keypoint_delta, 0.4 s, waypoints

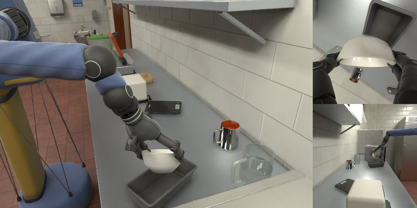R 4 463 583, 43 89 18, -80 28 52, 114, tips 0 -66 177, 15 66 178, -15 74 179. Camera 639, -2 43 90, 100 4 0

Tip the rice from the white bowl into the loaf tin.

R510513464491502515496512445t500519501i500478500m500481502
